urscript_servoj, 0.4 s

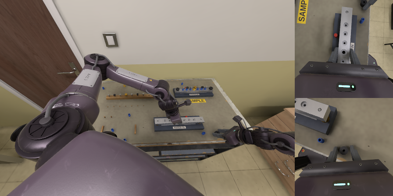R joints 88 51 -114 93 -37 9 -111, 549 -168 30, 22 45 -86, 90 -44 0, 41. L joints 84 47 -104 116 -45 -18 -81, 466 54 72, 31 -40 -87, -78 -62 1, 36. Torso joints 797. Base. Head 36 50. Camera 120 45 624, 52 38 -77, 59 -81 0
servoj([1.5299, 0.8941, -1.9820, 1.6208, -0.6391, 0.1526, -1.9423]) # right
rq_move(160) # right
servoj([1.4709, 0.8204, -1.8080, 2.0282, -0.7879, -0.3131, -1.4188]) # left
rq_move(172) # left
set_torso([0.797])
set_base([0.000, 0.000, 0.0000])
set_head([0.6283, 0.8678])

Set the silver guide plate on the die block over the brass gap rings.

servoj([1.4621, 0.8202, -1.8117, 2.0245, -0.7767, -0.3186, -1.4278]) # left
rq_move(195) # left
set_base([0.000, 0.000, 0.0001])
